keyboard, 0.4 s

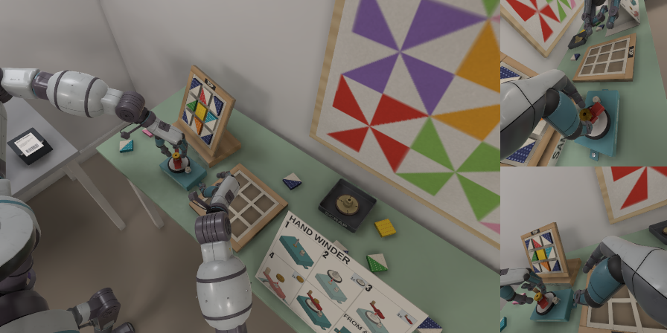R -149 919 593, -52 57 64, 78 0 63, 28, tips 21 24 153, 22 91 155, 9 54 92. L -314 992 771, 0 100 -1, -99 0 11, 20, tips 21 -30 153, 23 -86 155, 9 -54 93. Base. Camera 1099, -2 81 58, 100 2 0

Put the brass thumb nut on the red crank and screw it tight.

L> a1 q24
